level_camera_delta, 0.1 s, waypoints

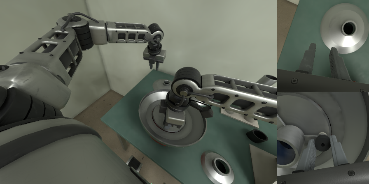R 117 354 180, -1 100 0, -22 0 -97, 27. L 99 299 516, 15 94 31, 91 0 -42, 27. Base. Head 35 45. Camera 488, 0 71 71, 100 0 0

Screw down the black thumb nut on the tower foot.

R501499502500501500473 L500501500500500500500 B500500500
